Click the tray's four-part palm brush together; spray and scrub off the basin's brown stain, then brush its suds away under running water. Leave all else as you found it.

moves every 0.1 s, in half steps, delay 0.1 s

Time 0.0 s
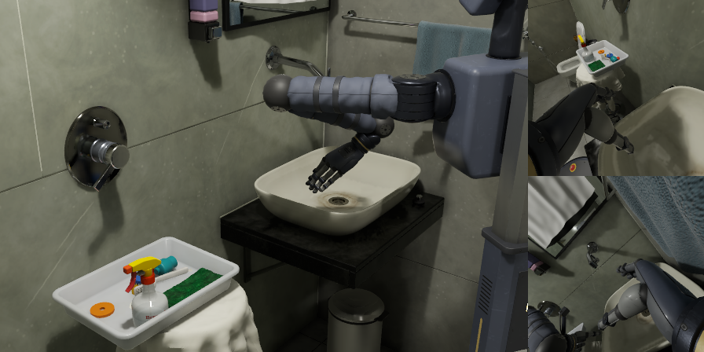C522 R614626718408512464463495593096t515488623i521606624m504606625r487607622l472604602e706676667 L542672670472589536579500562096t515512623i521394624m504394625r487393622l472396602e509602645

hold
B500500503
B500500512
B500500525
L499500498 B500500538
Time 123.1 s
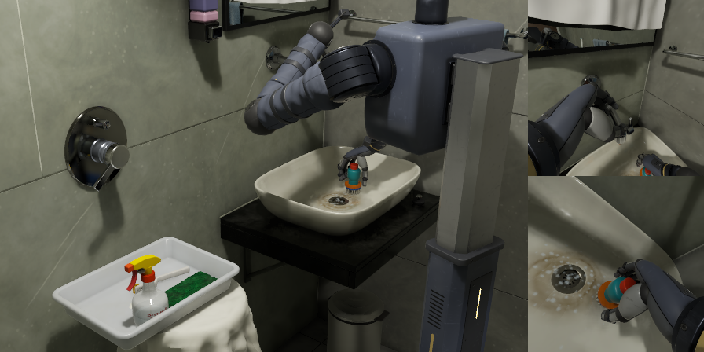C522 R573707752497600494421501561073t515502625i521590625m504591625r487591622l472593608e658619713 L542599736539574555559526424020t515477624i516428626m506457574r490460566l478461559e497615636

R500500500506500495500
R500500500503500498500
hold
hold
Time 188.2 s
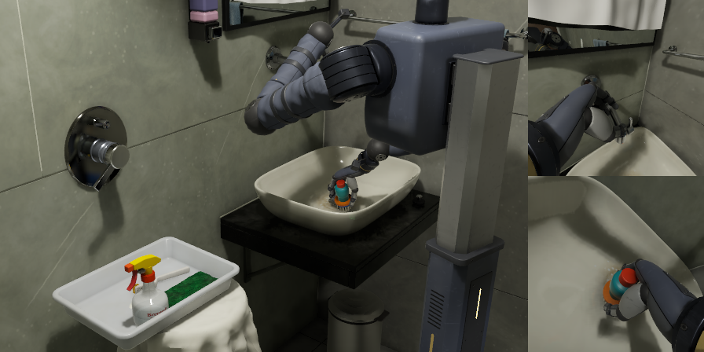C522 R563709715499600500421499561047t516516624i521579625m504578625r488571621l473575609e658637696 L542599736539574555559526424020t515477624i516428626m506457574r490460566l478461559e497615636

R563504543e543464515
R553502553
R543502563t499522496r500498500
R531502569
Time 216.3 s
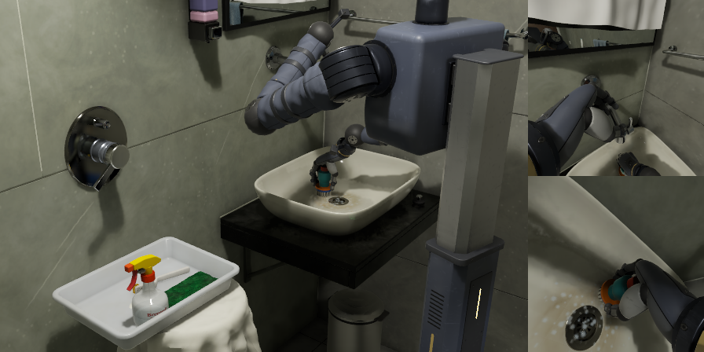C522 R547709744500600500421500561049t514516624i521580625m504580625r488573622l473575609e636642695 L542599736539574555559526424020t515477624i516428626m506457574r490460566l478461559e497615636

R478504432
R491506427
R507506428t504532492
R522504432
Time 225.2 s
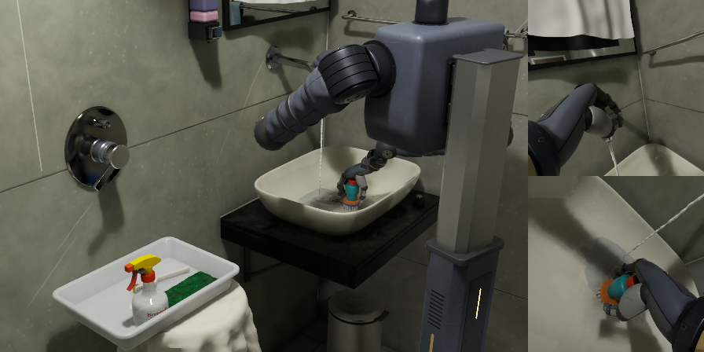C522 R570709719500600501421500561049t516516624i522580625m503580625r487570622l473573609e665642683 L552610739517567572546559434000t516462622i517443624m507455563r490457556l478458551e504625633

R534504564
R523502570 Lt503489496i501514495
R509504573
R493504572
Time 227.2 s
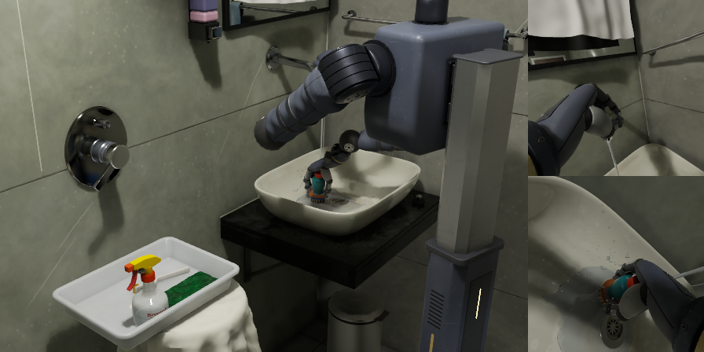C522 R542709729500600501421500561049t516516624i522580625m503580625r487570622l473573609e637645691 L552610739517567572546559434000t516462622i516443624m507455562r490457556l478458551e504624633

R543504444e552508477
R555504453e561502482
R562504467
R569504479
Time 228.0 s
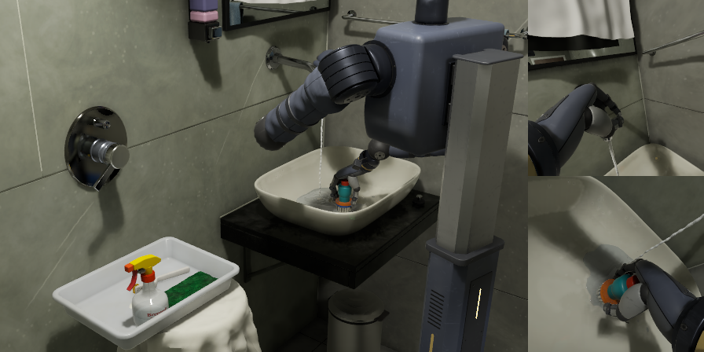C522 R564709716500600500421500561049t516516624i522580625m503580625r487570622l473573609e661643685 L552610739517567572546559434000t516462622i516444624m507455562r490457556l478458551e504625634

R552504551
R544504560
R529504568
R516504570
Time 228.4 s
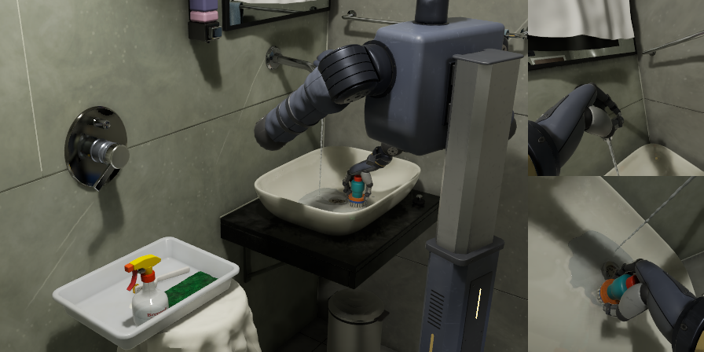C522 R575709726500600500421500561049t516516624i522580625m503580625r487570622l473573609e668637689 L552610739517567572546559434000t516462622i516443624m507455562r490457556l478458551e504625634

R502504570
R488504568
R474502559
R469502545
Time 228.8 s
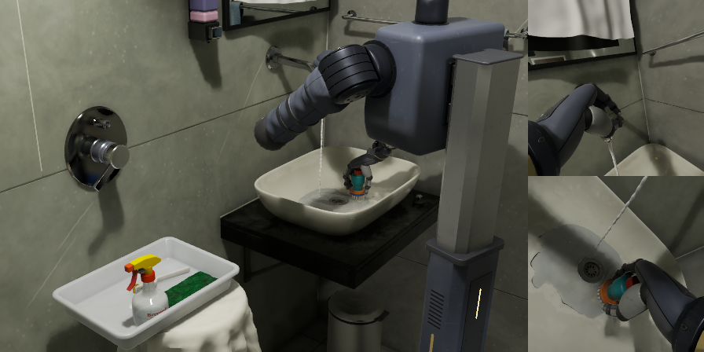C522 R575709741500600500421500561049t516516624i522580625m503580625r487570622l473573609e664634696 L552610739517567572546559434000t516462622i516443624m507455562r490457556l478458551e504625634

R479502525
R493502510
hold
hold
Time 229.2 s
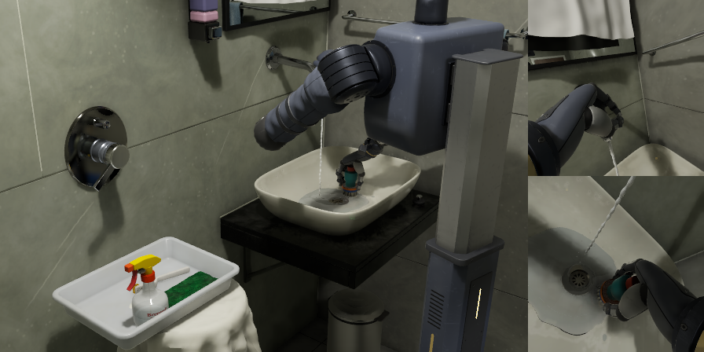C522 R571709747500600500421500561049t516516624i522580625m503580625r487570622l473573609e658634699 L552610739517567572546559434000t516462622i516444624m507455562r490457556l478458551e504625634

hold
hold
hold
hold
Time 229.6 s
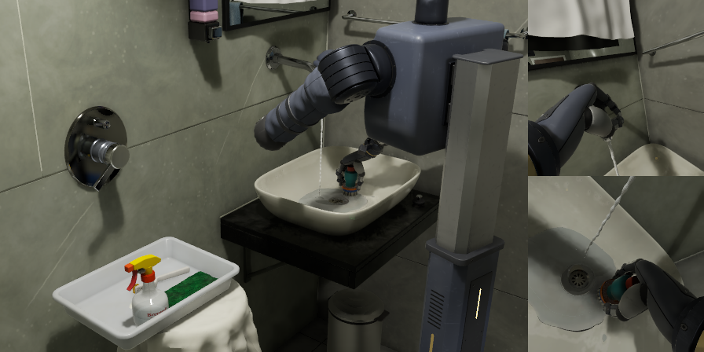C522 R571709747500600500421500561049t516516624i522580625m503580625r487570622l473573609e658634699 L552610739517567572546559434000t516462622i516444624m507455562r490457556l478458551e504625634

hold
hold
hold
hold
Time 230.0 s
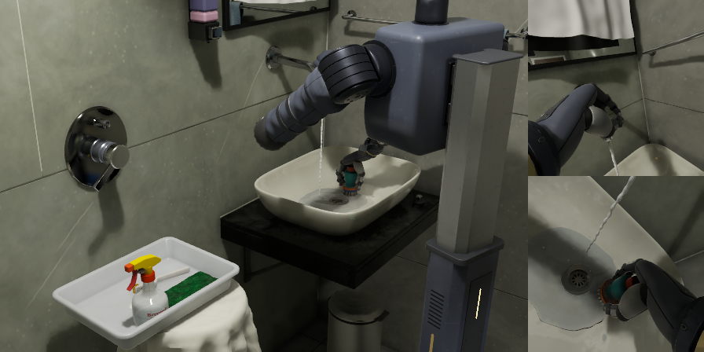C522 R571709747500600500421500561049t516516624i522580625m503580625r487570622l473573609e658634699 L552610739517567572546559434000t516462622i516444624m507455562r490457556l478458551e504625634

hold
hold
hold
hold
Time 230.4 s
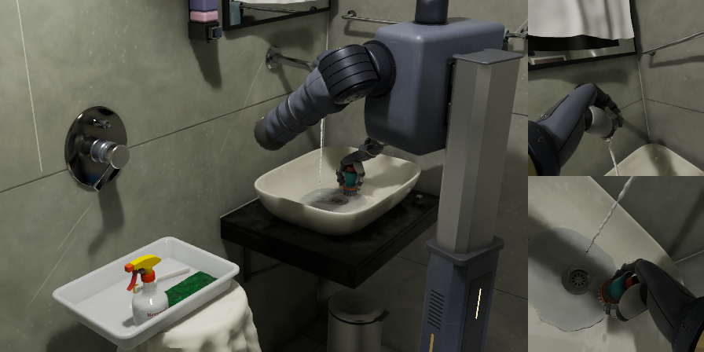C522 R571709747500600500421500561049t516516624i522580625m503580625r487570622l473573609e658634699 L552610739517567572546559434000t516462622i516444624m507455562r490457556l478458551e504625634

hold
hold
hold
hold
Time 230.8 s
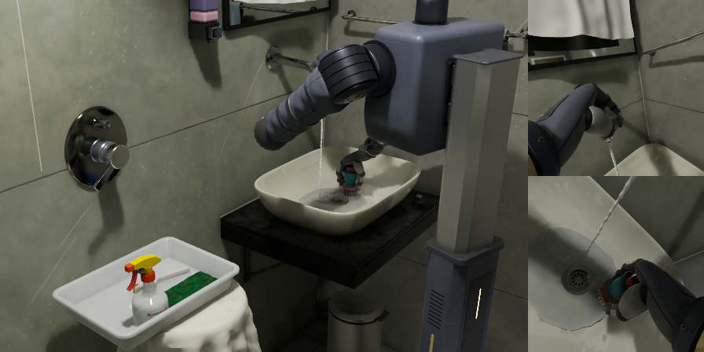C522 R571709747500600500421500561049t516516624i522580625m503580625r487570622l473573609e658634699 L552610739517567572546559434000t516462622i516444624m507455562r490457556l478458551e504625634

hold
hold
hold
hold
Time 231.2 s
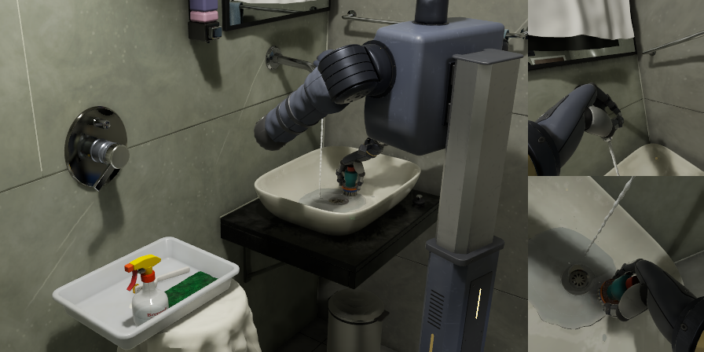C522 R571709747500600500421500561049t516516624i522580625m503580625r487570622l473573609e658634699 L552610739517567572546559434000t516462622i516444624m507455562r490457556l478458551e504625634

hold
hold
hold
hold
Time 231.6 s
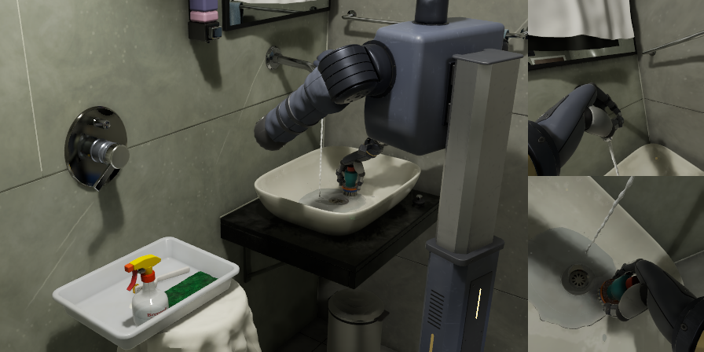C522 R571709747500600500421500561049t516516624i522580625m503580625r487570622l473573609e658634699 L552610739517567572546559434000t516462622i516444624m507455562r490457556l478458551e504625634

hold
hold
hold
hold
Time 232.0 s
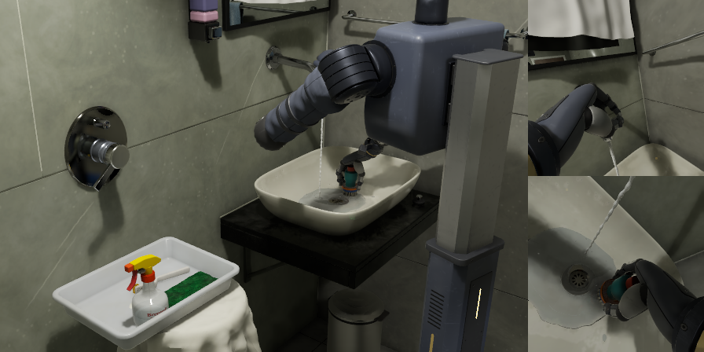C522 R571709747500600500421500561049t516516624i522580625m503580625r487570622l473573609e658634699 L552610739517567572546559434000t516462622i516444624m507455562r490457556l478458551e504625634

hold
R480504510
R457504516
R442504512
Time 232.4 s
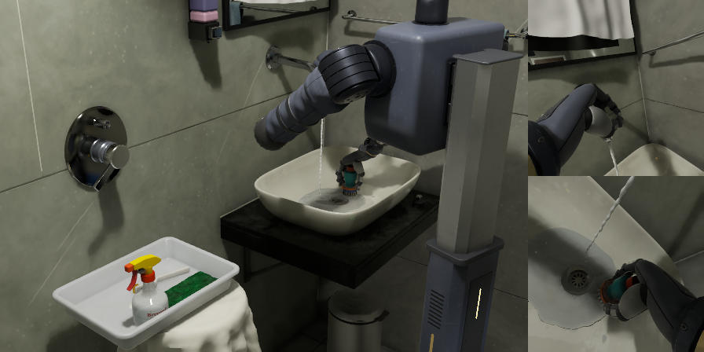C522 R569709747500600500421500561049t516516624i522580625m503580625r487570622l473573609e657635699 L552610739517567572546559434000t516462622i516443624m507455562r490457556l478458551e504625634

R436504504e441508508
R432504488e444510501
R438504476
R447504462
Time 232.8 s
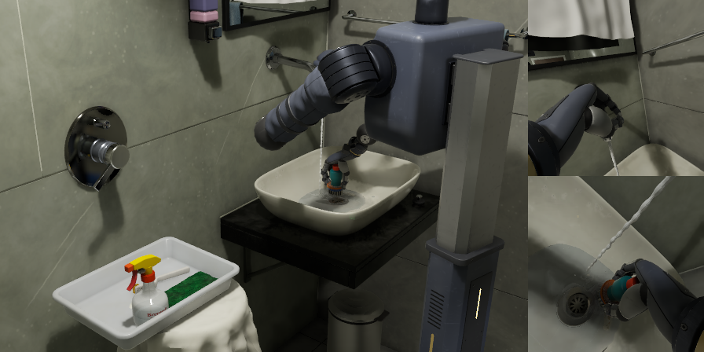C522 R556709748500600500421500561049t516515624i522578625m503579625r487569622l473573609e645637701 L552610739517567572546559434000t516462622i516444624m507455562r490457556l478458551e504624633

R457504452
R463508435i499481497m501488498r501497499
R473512426i499480496m501487498r501495499
R498510432
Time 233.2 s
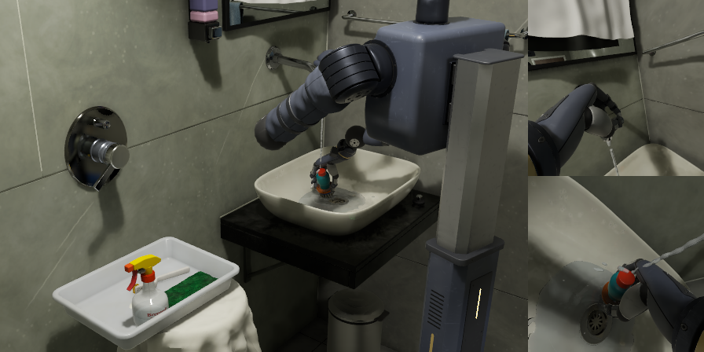C522 R547708738500600501421500561049t514515624i521578625m503579625r487570622l473573609e639640697 L552610739517567572546559434000t516462622i516444624m507455562r490457556l478458551e503624633

R517510435t504536490l500499500
R538510443
R551510451
R560508466
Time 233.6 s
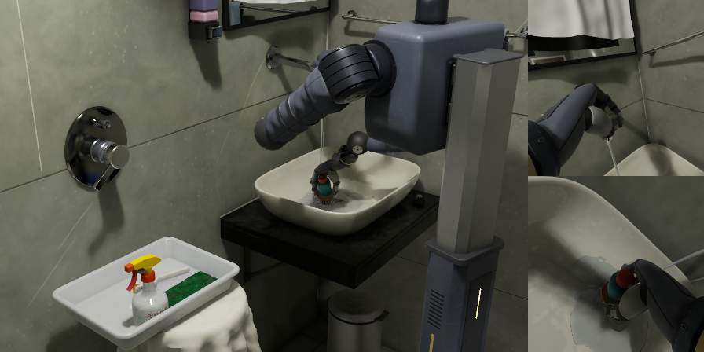C522 R549708725500600501421499561049t515515624i521578625m503579625r487569622l473572609e645644691 L552610739517567572546559434000t516462622i516444624m507455562r490457556l478458551e504624633

R567508483
R570508504
R569508519e555474512
R561508537e544470520
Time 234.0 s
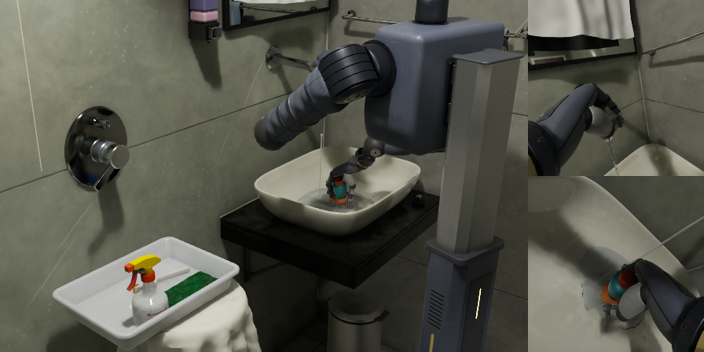C522 R559708720499600500421499561049t516515624i521578625m503579625r487570622l473572609e658642688 L552610739517567572546559434000t516462622i516444624m507455562r490457556l478458551e504624633

R551508550e529470523
R534504560
R518504566
R499504567
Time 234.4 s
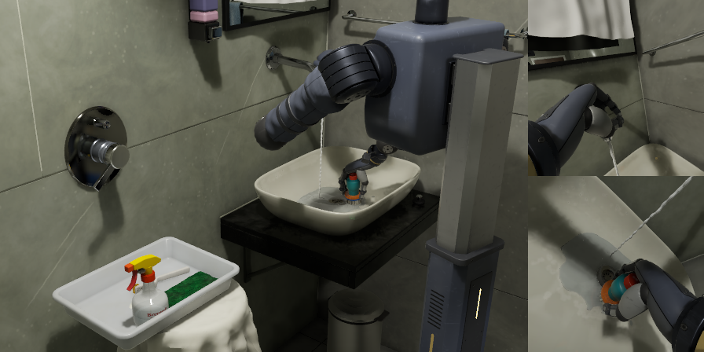C522 R571709730500600500421500561049t517515624i521578625m503579626r487570622l473572609e664636693 L552610739517567572546559434000t516462622i516444624m507455562r490457556l478458551e504624633

R483504565
R464504556
R449504542
R439504522
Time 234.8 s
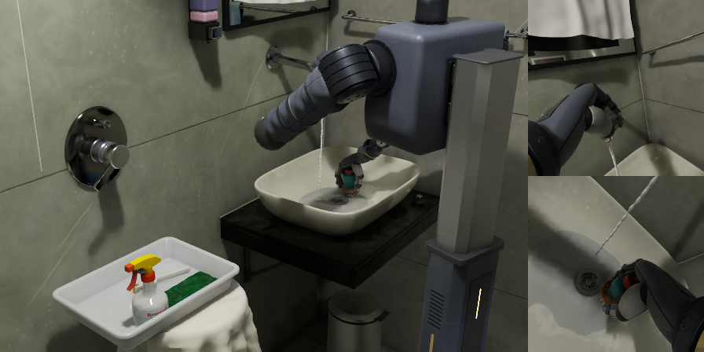C522 R567709742500600500421500561049t517515624i521578625m503579626r487570622l473572609e657635699 L552610739517567572546559434000t516462622i516444624m507455562r490457556l478458551e504624633

R436506504
R439506485
R445506468
R456506453
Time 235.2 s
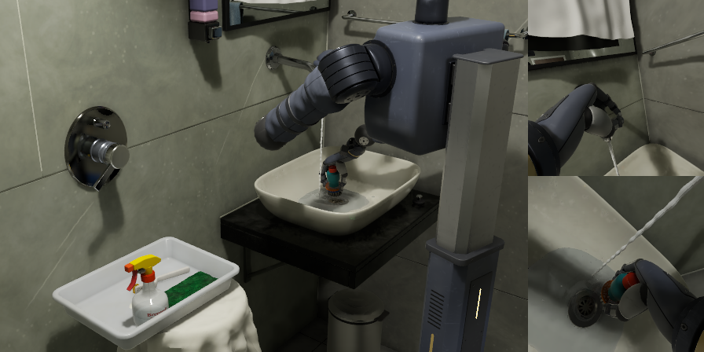C522 R554709744500600500421500561049t517515624i521578625m503579626r487570622l473572609e645637700 L552610739517567572546559434000t516462622i516444624m507455562r490457556l478458551e504624633

R466508440
R481510433
R501510433
R521510437
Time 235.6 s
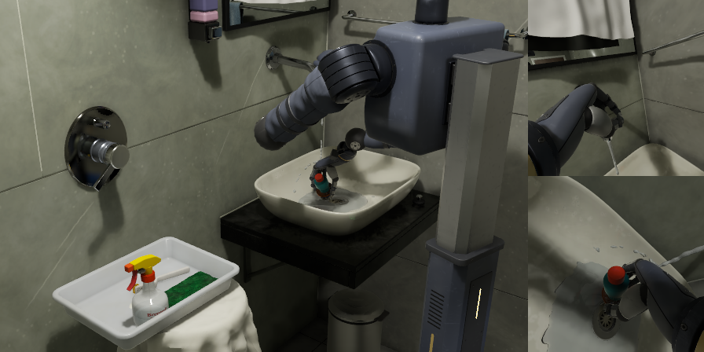C522 R547708732500600501421500561048t515515624i521578625m503577626r487570621l473572609e641642695 L552610739517567572546559434000t516462622i516444624m507455562r490457556l478458551e504624633

R539510445e546506479
R554510458
R566508475
R570508494
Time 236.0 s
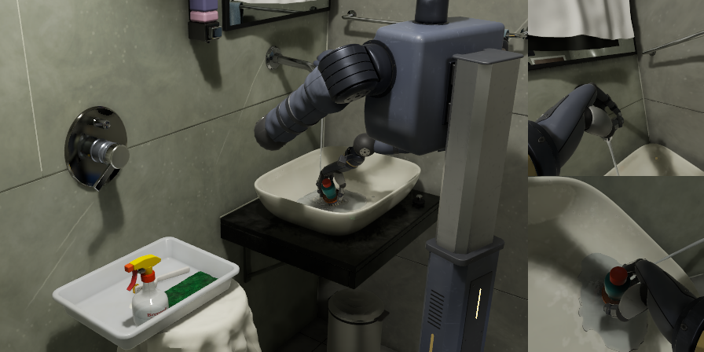C522 R553708721500600501421499561047t516515624i521578625m503577626r487570622l473572609e650643690 L552610739517567572546559434000t516462622i516444624m507455562r490457556l478458551e504624633

R570508511
R566508529
R556508543
R543506555
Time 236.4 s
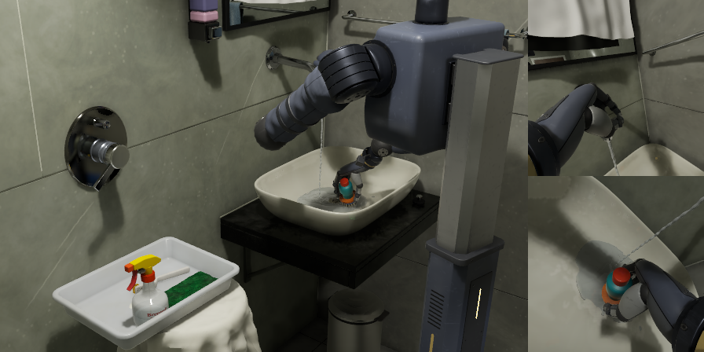C522 R567708722500600500421499561047t516515624i521578625m503577626r487570622l473572609e662639690 L552610739517567572546559434000t516462622i516444624m507455562r490457556l478458551e504624633

R532506564
R515506568
R498506568
R483506562
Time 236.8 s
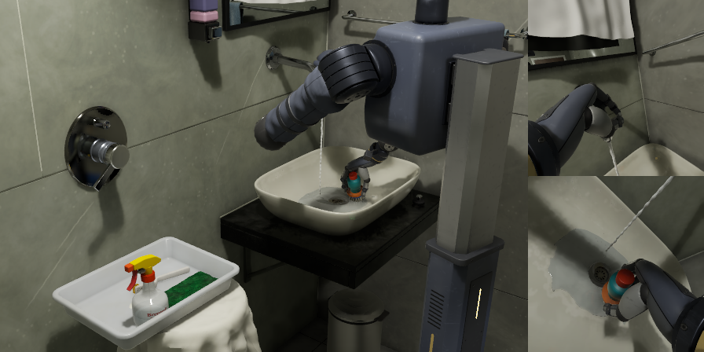C522 R573708734500600500421500561047t516515624i521578625m503577626r487569622l473572609e664634696 L552610739517567572546559434000t516462622i516444624m507455562r490457556l478458551e504624633

R477506549
R484506529
hold
hold
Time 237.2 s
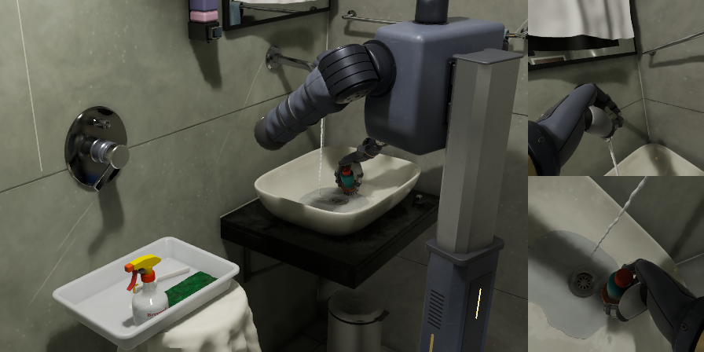C522 R568708744500600500421500561047t516515624i521578625m503577626r487569622l473572609e658633700 L552610739517567572546559434000t516462622i516444624m507455562r490457556l478458551e504624633

hold
hold
R504506505492500503500
R507504510484500509500
